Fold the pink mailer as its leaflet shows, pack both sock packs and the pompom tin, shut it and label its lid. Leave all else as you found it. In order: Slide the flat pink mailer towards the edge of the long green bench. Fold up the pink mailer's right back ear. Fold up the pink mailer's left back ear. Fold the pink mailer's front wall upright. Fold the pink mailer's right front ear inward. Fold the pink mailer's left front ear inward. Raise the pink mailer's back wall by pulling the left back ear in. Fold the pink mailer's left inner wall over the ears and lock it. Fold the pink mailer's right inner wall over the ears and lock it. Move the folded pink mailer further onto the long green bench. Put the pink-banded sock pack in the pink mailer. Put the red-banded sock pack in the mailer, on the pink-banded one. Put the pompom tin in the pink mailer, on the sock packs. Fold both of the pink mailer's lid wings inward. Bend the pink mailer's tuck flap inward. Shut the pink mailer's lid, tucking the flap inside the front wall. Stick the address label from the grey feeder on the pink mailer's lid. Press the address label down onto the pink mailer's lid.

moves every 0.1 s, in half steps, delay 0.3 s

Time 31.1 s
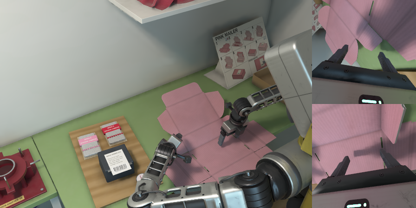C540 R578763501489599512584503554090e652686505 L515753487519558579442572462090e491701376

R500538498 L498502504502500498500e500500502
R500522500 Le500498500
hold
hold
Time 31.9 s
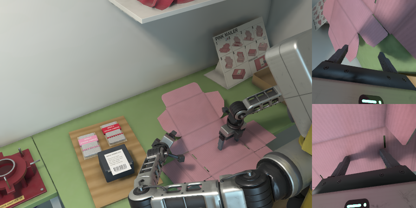C540 R578768500494599509584500555090e648688505 L511754492523550583448579467090e491701379

L498502502
hold
L498502502
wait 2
L525512518
L555520534498500500490e513526537
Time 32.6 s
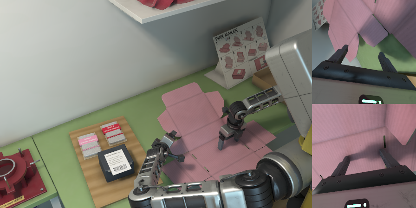C540 R578768500494599509584500555090e648688505 L511754492523550583448579467090e491701379

L562504520492502507500e519550513
L545482491487500517500e513540489
L551468480486500523479
L565474483482500525500
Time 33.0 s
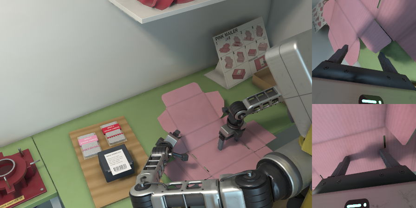C540 R578768500494599509584500555090e648688505 L517756496523550583448579467086e492703383

L576488493480500527480
L569504505482500527500
L553512516484500525490
L546524525485500521500
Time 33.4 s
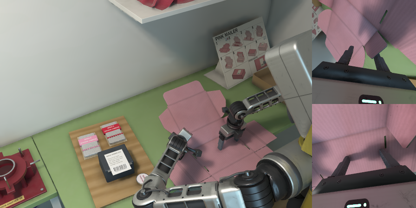C540 R578768500494599509584500555089e648688505 L527750492513563577436564459060e494708383

L538532531487500519493
L526540532489500515500
L518546533491502509500
L508550528494502502500
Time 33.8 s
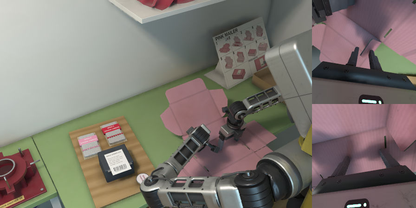C540 R578768500494599509584500555089e648688505 L539751494501572569426547452031e500711398

L503550518498502498500
L498536506
L498512504
hold
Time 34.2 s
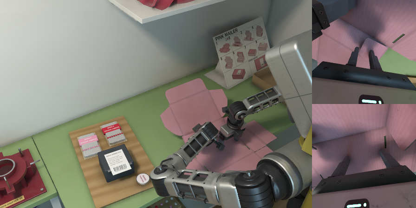C540 R578768500494599509584500555089e648688505 L544758502492576565422535449027e506713408

L504496494
L516460477
R502516500 L521434456497494492500
R502518500 L512446437490476475500
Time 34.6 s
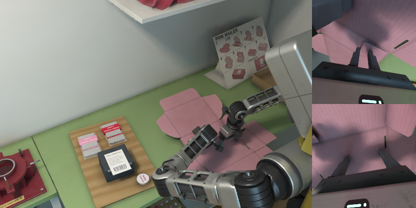C540 R578768500494599509584500555089e648688505 L544762503493576564422535449024e507714409

R502522500 L501470424485462457500
L496480418482456449500
L498482418482454447540
L508488419480452447540
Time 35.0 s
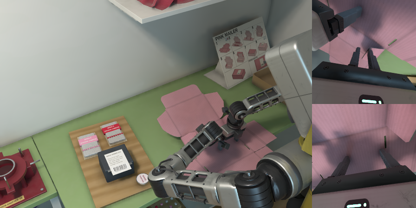C540 R578768500494599509584500555089e648688505 L547752494495579561429540442024e504712405

L521498424480452449540
L542514435480454449540
L557528448482454447540
L565534455482454449516
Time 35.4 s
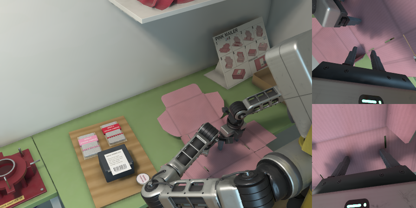C540 R578768500494599509584500555089e648688505 L548747476507586551471551419056e499714393

L565536461483454451500
L566540465483456451500
L562546476485462457500
L552558494490478475500
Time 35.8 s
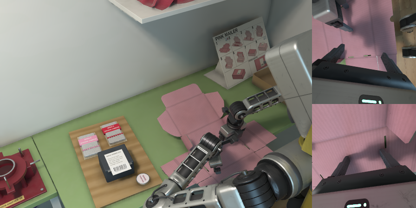C540 R578768500494599509584500555089e648688505 L558751465522586546515543411110e502721384

L537564515502494496500
L525558540521498517500
L513534549528498526480
L502482528513500513500
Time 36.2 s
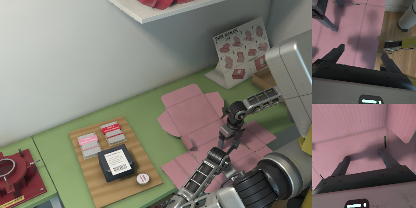C540 R578768500494599509584500555089e648688505 L573762459537582545553521418110e509731378

L493440509496502496460
L484428505485502487460
L473436514481500483460
R504522500500500496500 L456456529479500485500
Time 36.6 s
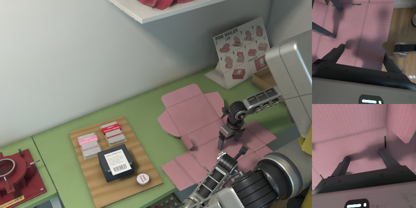C540 R578768500494599509584500555089e648688505 L577770466527579555551537422110e516737381

R506522498 L441480546483496493460
L449502550490496501464
L459516549496498506500
L465532543499498512500
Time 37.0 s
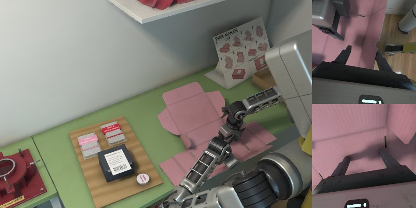C540 R578768500494599510584500554090e648689505 L572755468537582543552520417072e510730388

L472542534501498514500
L480546523503498510500
L485544517
L487542513
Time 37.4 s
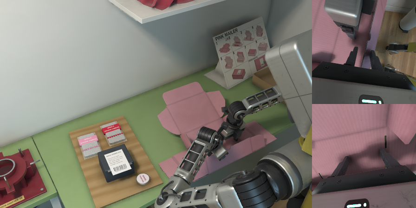C540 R578768500494599509584500554090e648689505 L564757477535585540553517417036e510728395

L490532507498498504500
L500504494498498498500
L506482477496498496500
L509488455488498503500
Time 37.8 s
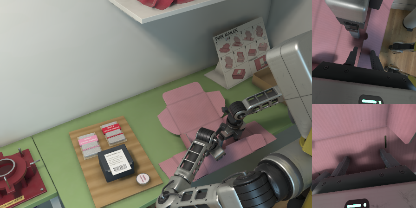C540 R578768500494599510584500554090e648689504 L563760479533585541553519417038e511728395

L508504441483498509500
L508516435481498511500
L508514441483498509464e503506488
L506508468
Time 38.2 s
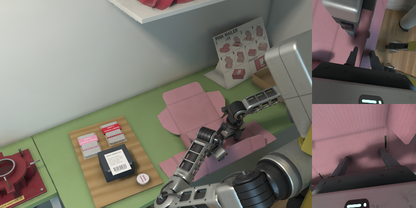C540 R578768500494599509584500554090e648689505 L564757474534587536554514417036e509727394

L502502494496500502500
hold
hold
hold
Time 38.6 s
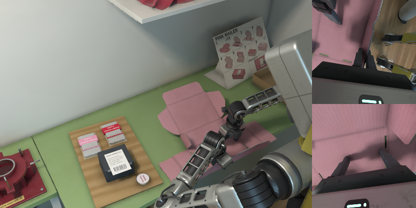C540 R578768500494599509584500554090e648688505 L565760464528592529555509417005e509728391

R506486502 L494504500496504498500
R508452501502500498460 L490504503496506498500
R510424501502500500460 L490504505
R524422498500496500460
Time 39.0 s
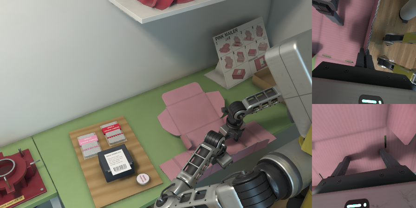C540 R578768500495600509584500555090e648688505 L565760464527592528553509416003e509728392

R538432493494472502460
R549444487488446503460
R561458480484428503472
R570474473482416505500e583488488 Le500500500
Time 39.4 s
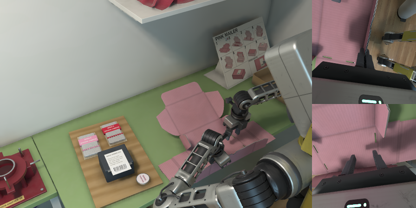C540 R581755500495599509583499556050e653682505 L564760464529592526552508415003e509727392

R574488469482412507500
R576500465482412505500
R576504463480412505500
R576508463480412505500
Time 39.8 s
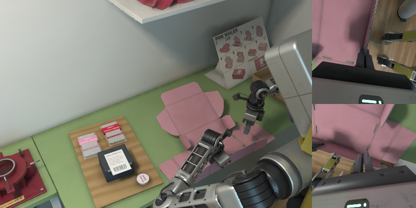C540 R596744495491599492538511592007e670677504 L564760464529592526552508415003e509727392

R568524469484418505500
R554546476486430503500
R531564486490460501500
R512570497498486502538e496522500
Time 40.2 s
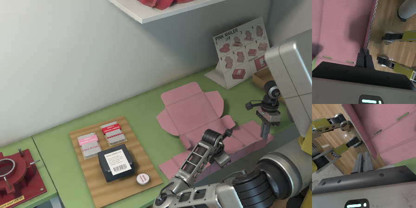C540 R613746487497597475473524593007e684680500 L564760464529592526552508415003e509727392

R505544510507498510500e512510493
R501512520511502517540e527496486
R482500533513504521527e519494491
R455500539514504523500e498502500
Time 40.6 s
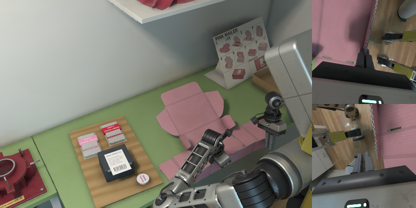C540 R619759484502595470450527582024e686685499 L564760464528592526552508415003e509727392

R432502525512502523500
R418504502510502521500
R424506473510500521500
R439508454510500521479
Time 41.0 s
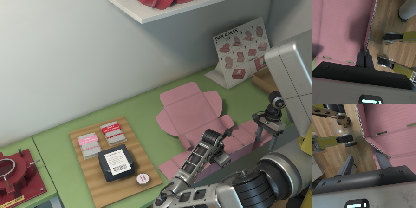C540 R613759491486597479449511585066e690684497 L564760464528592526553508415003e509727392

R458504449506500522500
R473500458503500518460
R483498483501500510460
R486498501498498504480
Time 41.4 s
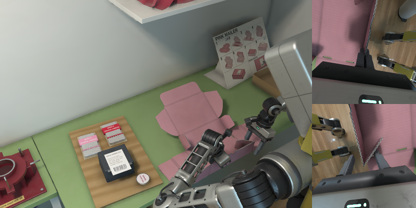C540 R598761485471595486448497586045e683688500 L564760464528592526552508415003e509727392

R490498503
hold
hold
R496498494
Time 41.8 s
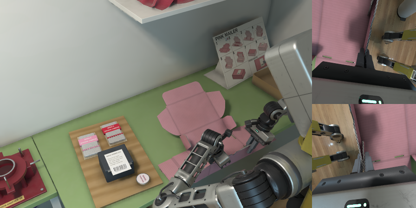C540 R595760483465593488449492586008e683689500 L564760464529593525551507414003e509727392

hold
hold
L502504504500500500537
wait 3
L494478496494500500500
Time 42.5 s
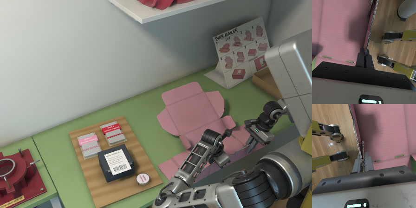C540 R595760483465593488449492586008e682689500 L564760464529593525551507414003e509727392

L485440487482500501500
L474428470474502502468
L462444445472502502500
L453474425472502502500e460458473
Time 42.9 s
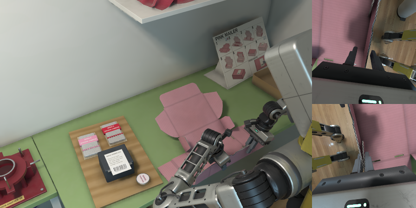C540 R594760482465593487448492585008e682689500 L564760464529593524551506414040e508726393

L450502417470502502500e461464455
L461536433470502502500e481488463
L481572463470502502500
L491570487482502501540
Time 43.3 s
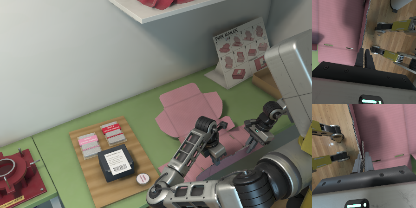C540 R594760482465593487448492585008e682689500 L556747453527596504550490414006e502718394

L486532499504500504500
L479504517520498503540
L479500546526496502523
L497502566528496500500
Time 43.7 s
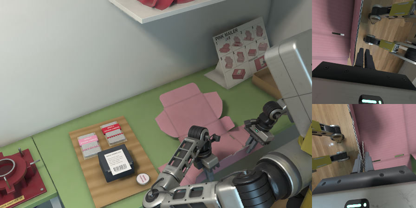C540 R594760482464593487448492585008e682689500 L550758443526595486549474417013e501718389

L523504577526498498500
L549506565524500498500
L569506543524500498500
L572504521524500496478
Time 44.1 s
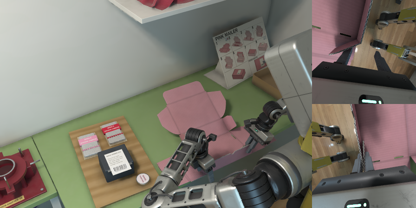C540 R594760483464593487450492586009e682689500 L547759452525597503551489415065e500718387

L559502506520500495500
L536500503514502495460
L511498511506502498460
L497498514500500498475
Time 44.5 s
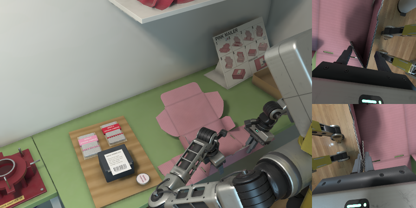C540 R594760482464592487449492585008e682689500 L558760462526595518551502414066e506723393

L499498508500500498500
hold
hold
L502498500500502500510
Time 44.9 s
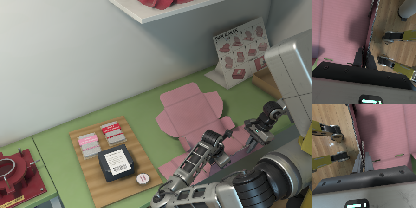C540 R594760482465593487449493586008e682689500 L564760464528593525552508415012e507725393

hold
L500500500
hold
L498480500
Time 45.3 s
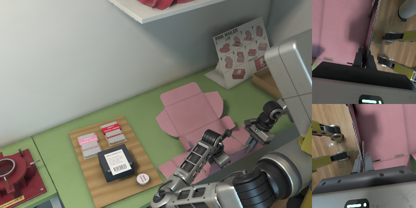C540 R594760482464593487449492586008e682689500 L564760464528592526552508415021e507725393

L500440500
L496414502500512498500
L488412507498534498500
L471428520498558498518
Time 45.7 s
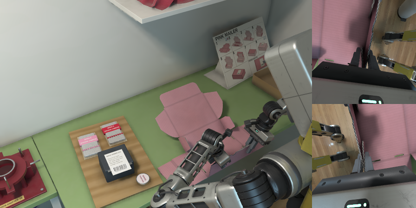C540 R594760482465593487448492585008e682689500 L564758464528592525551508415022e507724394

L450456536498578496500e497458546
L435476545496588496500e508462556
L429486545496592496500e513448565
L429490545498592496500e511422569
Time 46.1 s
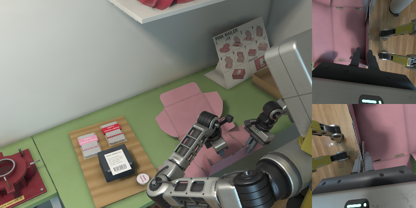C540 R594760482465593487448492585008e682689500 L561741466534592517529507405029e503715401

L427492545500586496500e517408571
L431504543500582496500e535418574
L441532538500582498500e559450576
L452558531500572498500e573484567
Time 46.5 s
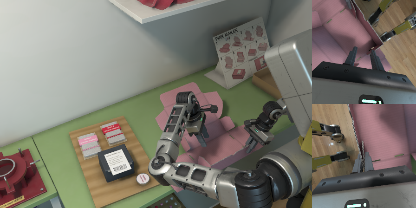C540 R594760482465593487448492585008e682689500 L546737476539591488463504407040e505703415

L471578522500542500500
L485588513
L491578509
L495554508500500502460
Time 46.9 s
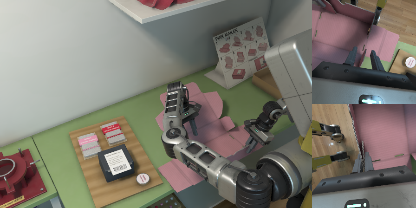C540 R594760482465593487448492585008e682689500 L533742484528590466417505444040e517691431

L498526506
L498510502
hold
hold
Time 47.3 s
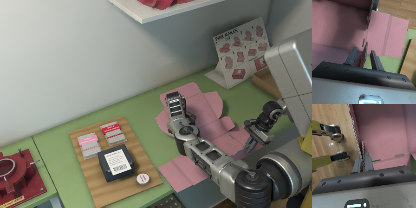C540 R594760482465593487448492585008e682689500 L531758487526590464414505449026e527696436

L500502500
hold
hold
L502504498509498507500
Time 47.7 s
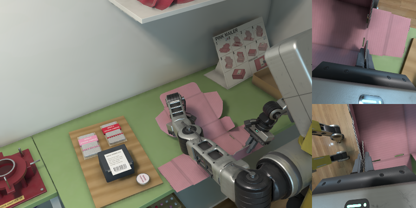C540 R594760482465593487449492585008e682689500 L531758487526590464414504449003e528696436

L504506496517498515500
L504506494519496517500
L506506494519496517500
L506508494519496517500
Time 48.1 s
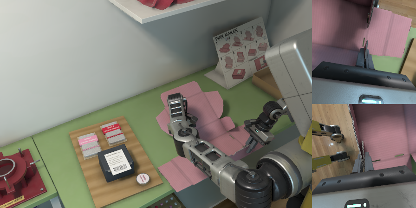C540 R594760482465593487449492585008e682689500 L531759487523591466414503449003e525696434

L505510490530498522500
L505514488540498527500
L505518486546500531500
L505522486550500533500
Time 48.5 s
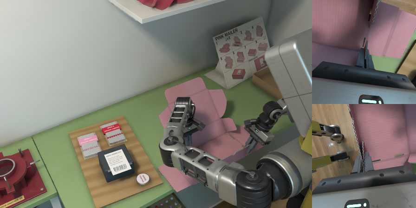C540 R594760482464593487449492586008e682689500 L532759485512598481415500447003e513697425

L505524486550500533500
R502502498498498498514 L503526486548500533500
L503522490536500524500
R502500500 L502518494
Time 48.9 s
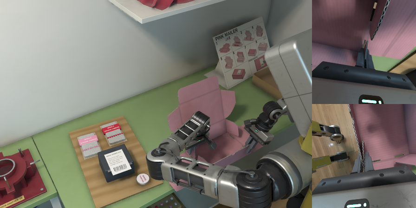C540 R594760482464592487449492586008e682689500 L534761483489598517415500447003e502698413

R500488502500500500500
R502470504 L500512498496500498500
R504456504500506500500
R502454506500514500524
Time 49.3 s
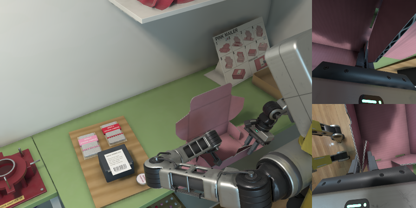C540 R594760482465593486448493585022e682689500 L535764481473586543415500447003e500702407

R503454508498538502500
R501454512496570504500e518486493
R501460520496590506500e512490495
R500464530496596506500e500492502
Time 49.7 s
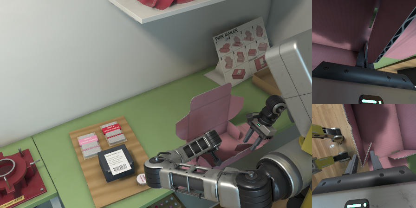C540 R595751483463592490456493590046e684686500 L535764481473586543415500447003e500702407

R499480540494598506500
R495496546494598506500
R493508551496598506500
R495514550496598506500e447518518
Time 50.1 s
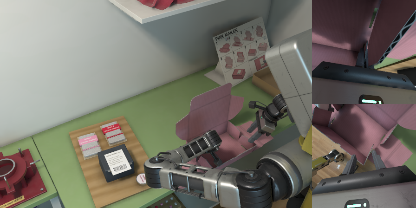C540 R596742488460591514522495598046e687684499 L535764481473586544415500447003e500702407

R499512536496572504500
R499504516498532502500
hold
hold
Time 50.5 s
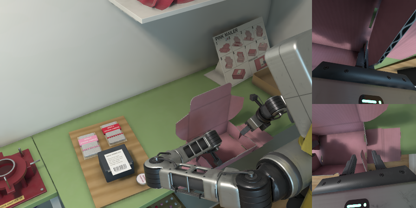C540 R595744498474590535580500559046e678687502 L535764481473586544415500447003e500702407

hold
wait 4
R496530504
R494558506
R493568509
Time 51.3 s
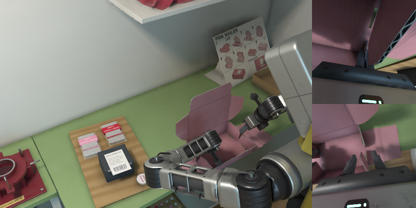C540 R595744499476590537585500553046e676688502 L535764481473586544415500447003e500702407

R493566511
R493568511500498500500
R493562511e488522497
R489538519
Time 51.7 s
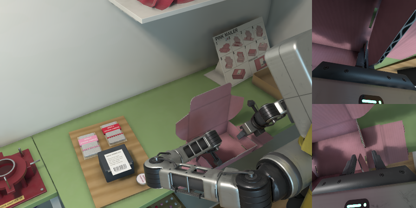C540 R593756501476590537585500553046e674693502 L535764481473586544415500447003e500702407

R482512527
R480504529
R480508529500500500474
R487510521
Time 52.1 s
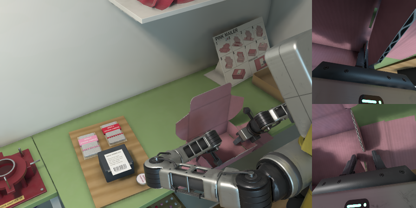C540 R591766504476590536584500554046e672698501 L535764481473586544415500447003e500702407

R493512511
R496510506
R498510506502502500480
hold
